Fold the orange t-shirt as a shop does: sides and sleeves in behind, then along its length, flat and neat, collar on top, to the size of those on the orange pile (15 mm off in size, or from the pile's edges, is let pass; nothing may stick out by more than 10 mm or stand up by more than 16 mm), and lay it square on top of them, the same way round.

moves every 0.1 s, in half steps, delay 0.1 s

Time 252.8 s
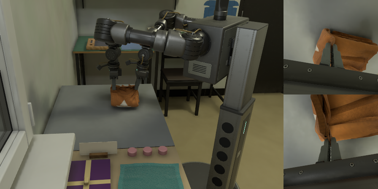C526 R495670609477597498489500599004e540578658 L464670605500600500489500599004e461573551

R500498500
hold
hold
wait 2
R501500506 L501500506
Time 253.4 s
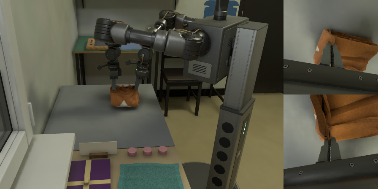C526 R495670608476597498489500599004e540578658 L464670605500600500489500599004e460573550

R500500514498500500500 L500500514498500500500
R500500522496500499500 L500500524496500499500
R501500531496500501500 L499500530496502499500
R500500536496500501500 L500500536496502501500
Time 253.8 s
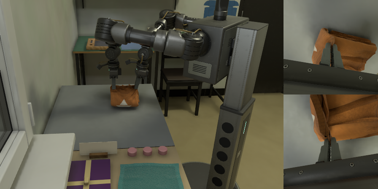C526 R495670613476597496489502599004e542578662 L463670609501600498490502599004e462573556

R500502538494502499500 L498500538494500501500
R498502538494500499500 L498502540494500499500
R496502540494500499500 L497504542494500499500
R496502540492500499500 L498504540494500501500
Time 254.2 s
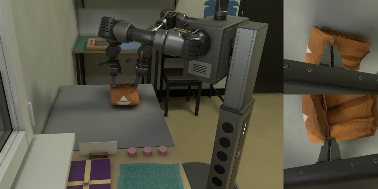C526 R495670621477597492489506599004e544579671 L463670617501600494490506599004e465574567

R496504540492500499500 L496504540494500501500
R498506540492498501500 L496504540492500499500
R498508540494498501500 L496506540492500499500
R496508538494500499500 L496508538492500501500
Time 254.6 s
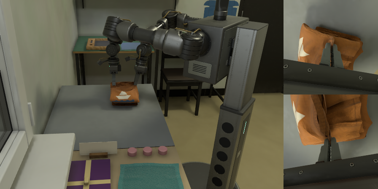C526 R494671628477596487489511599004e547580678 L462671625502599489490511599004e468575576

R496508538494500499500 L496510538494500501500
R496510536492500499500 L496510536494500501500
R497510532494498499500 L497510530
R498508524496498499500 L498508524496500499500
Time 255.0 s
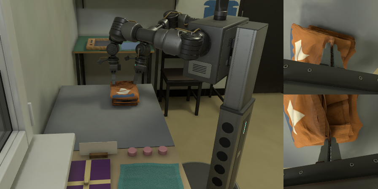C526 R493673636478596482488515598004e551582685 L461673632501599485490515598004e475578588

R499506516498500502500 L497506516496500499500
L499502508
R500500502
hold
